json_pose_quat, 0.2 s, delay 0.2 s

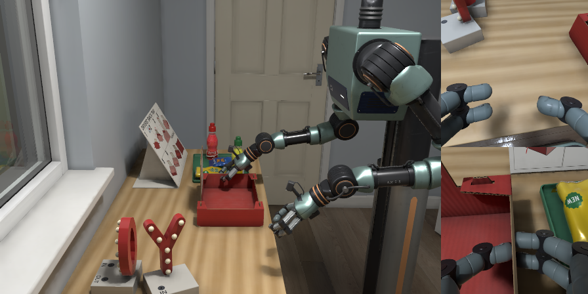R 483 -313 794, 74 0 -67, 0 -100 0, 0, tips 0 -8 129, 12 7 130, -12 6 130. L 332 221 878, 75 -12 -65, -19 -98 -4, 44, tips 0 31 129, 12 -30 130, -12 -30 131. Base. Camera 478 1304 1485, 0 -95 -32, -100 -1 1
{"right": {"position": [0.483, -0.313, 0.794], "rotation": [0.001, 0.914, -0.002, 0.405], "gripper": 0.000, "thumb": [0.000, -0.008, 0.129], "index": [0.012, 0.007, 0.130], "middle": [-0.012, 0.006, 0.130]}, "left": {"position": [0.332, 0.221, 0.878], "rotation": [0.024, 0.904, -0.096, 0.415], "gripper": 0.044, "thumb": [0.000, 0.031, 0.129], "index": [0.012, -0.030, 0.130], "middle": [-0.012, -0.030, 0.131]}, "base": [0.000, 0.000, 0.000]}

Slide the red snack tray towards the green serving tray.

{"right": {"position": [0.484, -0.318, 0.794], "rotation": [0.002, 0.914, -0.002, 0.405], "gripper": 0.004, "thumb": [0.000, -0.012, 0.128], "index": [0.012, 0.010, 0.130], "middle": [-0.012, 0.011, 0.130]}, "left": {"thumb": [0.000, 0.031, 0.130], "index": [0.012, -0.029, 0.131]}}
